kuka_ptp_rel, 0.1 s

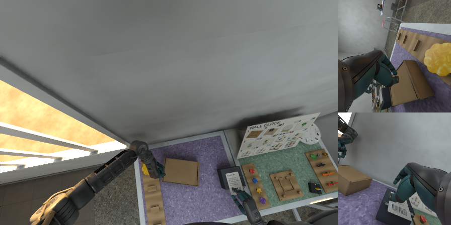R joints -42 50 -60 77 62 84 -11, 26 -319 135, 62 23 -75, 78 -5 62, 20, tips 15 22 124, 15 71 125, 6 44 74, -10 40 66. L joints 18 27 -69 84 -99 78 19, 212 25 122, -9 -60 -79, 99 -15 0, 0, tips 16 -38 122, 17 -56 123, 6 -43 72, -10 -40 64. Torso joints 611. Base. Head -11 69. Camera 215 -11 989, 36 -7 -93, -20 -98 0

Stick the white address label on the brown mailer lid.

R: PTP_REL {A1 -1.04, A2 -1.94, A3 1.06, A4 -3.04, A5 0.38, A6 3.71, A7 -1.29}
R: GRIP(20.1)
L: PTP_REL {A1 0.03, A2 -0.05, A3 0.01, A4 -0.05, A5 0.00, A6 0.01, A7 -0.01}
L: GRIP(10.9)
